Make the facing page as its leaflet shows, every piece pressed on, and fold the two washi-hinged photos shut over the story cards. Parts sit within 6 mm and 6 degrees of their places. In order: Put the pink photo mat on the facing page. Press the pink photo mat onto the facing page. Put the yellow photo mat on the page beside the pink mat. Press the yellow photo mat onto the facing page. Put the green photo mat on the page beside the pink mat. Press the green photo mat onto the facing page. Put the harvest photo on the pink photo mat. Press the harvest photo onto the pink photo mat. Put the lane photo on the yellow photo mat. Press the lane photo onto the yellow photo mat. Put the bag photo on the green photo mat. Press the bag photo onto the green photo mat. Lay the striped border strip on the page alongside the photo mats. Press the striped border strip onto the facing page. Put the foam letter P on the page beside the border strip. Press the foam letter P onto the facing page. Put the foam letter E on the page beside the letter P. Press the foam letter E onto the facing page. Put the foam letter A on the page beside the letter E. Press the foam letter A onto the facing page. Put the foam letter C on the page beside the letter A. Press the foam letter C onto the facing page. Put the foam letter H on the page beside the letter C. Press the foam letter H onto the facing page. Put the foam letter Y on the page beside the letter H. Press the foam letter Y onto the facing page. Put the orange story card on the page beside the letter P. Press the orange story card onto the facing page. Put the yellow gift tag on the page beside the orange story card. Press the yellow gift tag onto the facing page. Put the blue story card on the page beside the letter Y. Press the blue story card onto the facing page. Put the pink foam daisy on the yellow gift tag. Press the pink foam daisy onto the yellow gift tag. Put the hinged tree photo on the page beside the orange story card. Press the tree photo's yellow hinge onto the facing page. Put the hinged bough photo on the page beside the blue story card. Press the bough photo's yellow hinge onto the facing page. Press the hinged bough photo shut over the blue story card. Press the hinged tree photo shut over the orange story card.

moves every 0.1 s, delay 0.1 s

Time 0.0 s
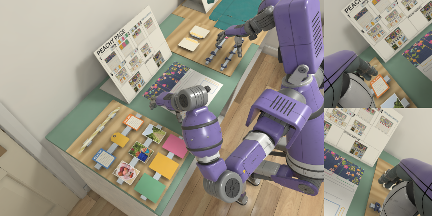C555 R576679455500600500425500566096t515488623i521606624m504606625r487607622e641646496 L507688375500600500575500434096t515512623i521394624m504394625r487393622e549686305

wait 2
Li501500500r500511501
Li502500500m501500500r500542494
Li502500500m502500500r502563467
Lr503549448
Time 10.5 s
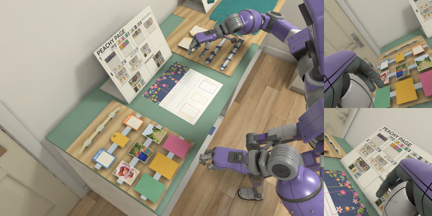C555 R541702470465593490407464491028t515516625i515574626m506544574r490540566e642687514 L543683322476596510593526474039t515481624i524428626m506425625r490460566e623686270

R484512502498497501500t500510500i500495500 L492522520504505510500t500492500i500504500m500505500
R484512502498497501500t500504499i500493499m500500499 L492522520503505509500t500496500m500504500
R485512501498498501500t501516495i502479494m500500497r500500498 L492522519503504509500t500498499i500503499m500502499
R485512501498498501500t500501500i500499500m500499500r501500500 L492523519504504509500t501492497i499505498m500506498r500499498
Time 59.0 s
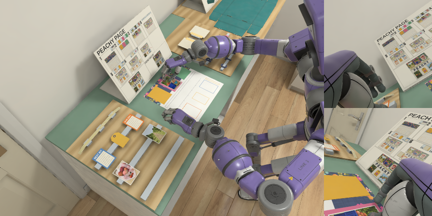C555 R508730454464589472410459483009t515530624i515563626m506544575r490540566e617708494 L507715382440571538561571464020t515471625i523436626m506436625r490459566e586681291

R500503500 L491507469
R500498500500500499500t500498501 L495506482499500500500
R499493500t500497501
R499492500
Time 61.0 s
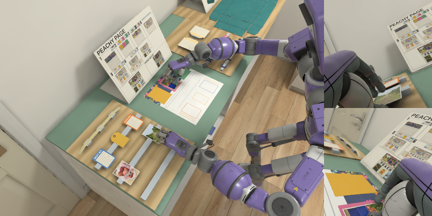C555 R512731452465589472410459483008t516530624i515563626m506544575r490540566e619709495 L502729369444568547565571473020t515471625i523436626m506436625r490459566e594693288

R512497492 L496499503t500498500i500501500
R510506494 L496499504498500501500i500502500m500502500
R504510498 L496499504495500502500t500496500i500504500m500503500
R500507500 L497499504492500503500t500494500i500506500m500505500
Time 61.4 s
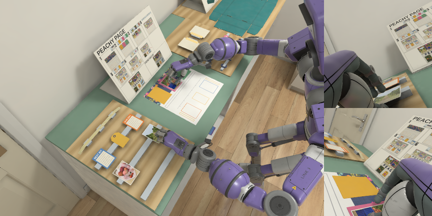C555 R515730449465589472410459483010t515529625i515563626m506544575r490540566e622710496 L501729370443569546564571473018t515469625i523436626m506436625r490459566e593693289

R500503500t499500500 L498499504492500504500t500494500i500506500m500505500
R499496500t499499500 L498499503493500503500t500494500i500506500m500505500
R498488500t499498500 L497500503495500502500t500494500i500506500m500505500
R491480500 L498500502497500501500t500494500i500506500m500505500
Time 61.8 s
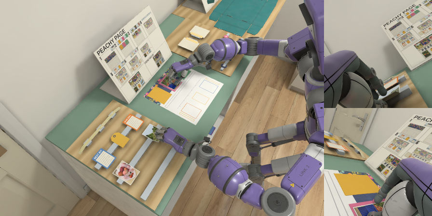C555 R515731449465589472410460483008t515530624i515563626m506544575r490540566e622710496 L499729371440570538561571465005t515463625i524443626m506442626r490459566e590690290

R484478501 L499499501t500498499i500505499m500506499
R477482502 L500494500t500495498m500502499
R475487502 L500488500t501493497r500500498
R484494501 L498481501r500500497
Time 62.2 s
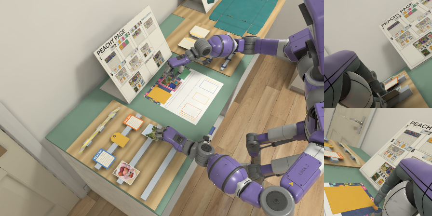C555 R511724449465589472410459483010t515529624i515563626m506544575r490540566e615707494 L499728371440571537561571463000t515461625i524448626m506447626r490459566e589689290

R494498500 L497476502i499502499r500500497
L497470507t500495499m500502499r500500497e493478500
L496469514500501500500r500499498e489477505
R500500501 L495472528e483480514
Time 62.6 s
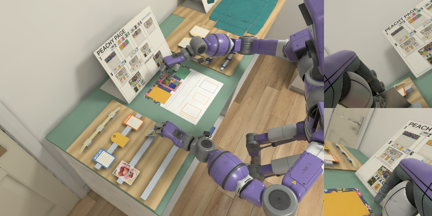C555 R505721450465589472410460483010t515529624i515563626m506544575r490540566e612706492 L498718373439571536561571463000t515459624i524447626m506445626r490459562e588682290

L495477541500501500500t501496499r500500499e477484524
L496486550500501500500e474490532
L497493552500501500500e476495534
L499499552e477500538
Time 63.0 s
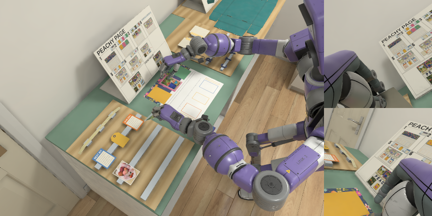C555 R505721450465589472410459483010t515529624i515563626m506544575r490540566e612706492 L496708388440571538560571462000t515459625i524447626m506445626r490459561e579676299

L500503553500501500500e479503541
L500507552e482506542
L501509550500501500500e486509541
L504512551e488510544
